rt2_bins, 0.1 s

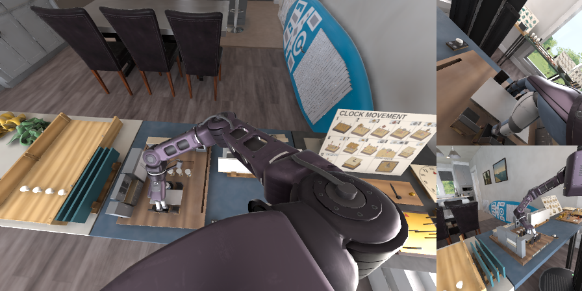R 328 105 68, -1 2 -100, -88 47 2, 66, tips 13 0 104, 20 78 105, 5 78 105, -8 34 52, -18 33 47. Base. Head -25 58. Camera 114 -30 687, 48 -22 -85, -42 -91 0

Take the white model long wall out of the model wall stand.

0 128 128 139 128 128 128 49 128 128 128 128 128 128 128 128 128 128 128 129 129 127 129 128 128 128 128 128
